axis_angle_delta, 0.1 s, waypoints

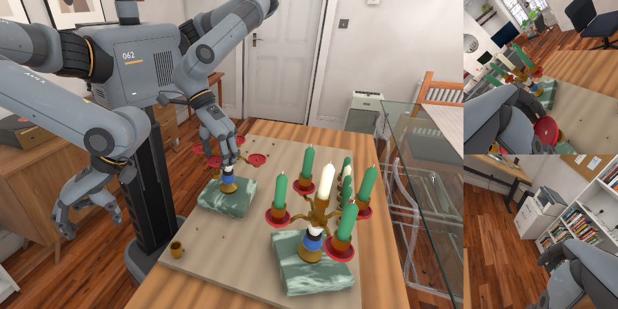R 416 -364 179, -1 0 -100, -51 -86 0, 69, tips 17 4 124, 27 89 125, 6 89 125, -13 40 67. L 478 -65 218, 0 0 -100, -100 1 0, 44, tips 16 -14 124, 26 -74 125, 6 -74 125, -14 -43 56. Base. Camera 869 -441 567, -57 63 -53, 75 67 -1

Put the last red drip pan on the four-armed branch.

right position: 0.0 0.0 0.0; rotation: -0.30 -0.09 -0.95 0.5; gripper: 6.9; thumb: 0.0 -0.1 0.0; index: 0.0 0.0 0.0; ring: 0.0 0.0 0.0
left position: 0.0 -0.7 -0.8; rotation: -0.22 -0.49 0.85 0.1; gripper: 2.9; thumb: 0.2 -1.9 -0.3; index: -0.1 0.8 -0.1; middle: 0.0 1.1 -0.3; ring: 0.0 0.0 0.0
base: 0.0 0.0 0.0
